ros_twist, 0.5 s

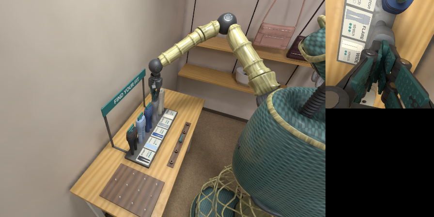R 731 -282 252, 1 -1 -100, 100 -7 1, 7. Camera 413 579 963, 21 -71 -67, -95 -32 4

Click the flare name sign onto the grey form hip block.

twist: {linear: {x: 0.001, y: 0.001, z: 0.026}, angular: {x: 0.00, y: 0.00, z: 0.00}}
gripper: {position: 0.000}
